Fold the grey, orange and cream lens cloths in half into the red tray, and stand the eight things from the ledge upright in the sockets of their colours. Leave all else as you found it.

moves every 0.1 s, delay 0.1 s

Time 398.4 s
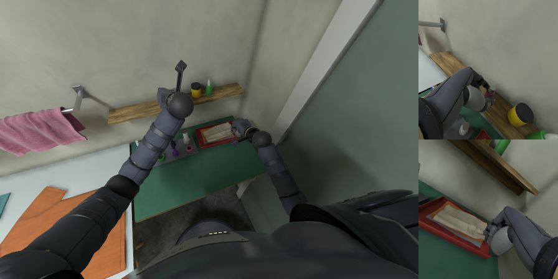C554 R533645368481591537473459587000t521544580i518548624m506544574r490540566l477539559e579630258 L466591373520557580597500475007t515468624i515437625m507456564r490459557l479459552e435609280

L505501469500496500500r499499499l500499499e501508492
L508504469499495500500e504508492
L510507472500495500500e507508492
L510509476500495500500
L509512481500495500500
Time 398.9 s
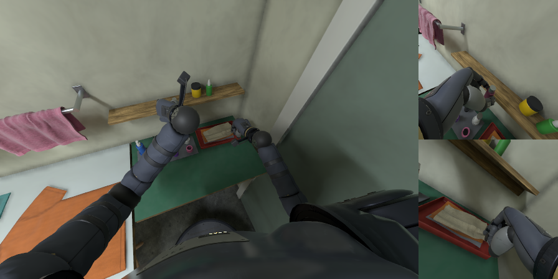C554 R533645368481591537473459587000t521544580i518548624m506544574r490540566l477539559e579630258 L469592357514557581598500482008t515469624i515437625m507455563r490458556l478458551e436614276

L507517486500496500500
L506522490500496500500
L506527492499496500500
L506530493499497500500e502509487
L506532494500497500500e500508487
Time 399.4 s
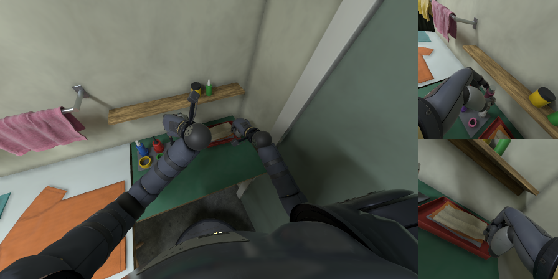C554 R533645368481591537473459587000t521544580i518548624m506544574r490540566l477539559e579630258 L472602349508557582600500490008t515469624i515437625m507455563r490458556l478458551e440619269

L504533495500497500500e501508487
L504532497500497500500e503508487
L503531499500497500500e503507489
L503530500500498500500e503506490
L502529501500498500500e502505491
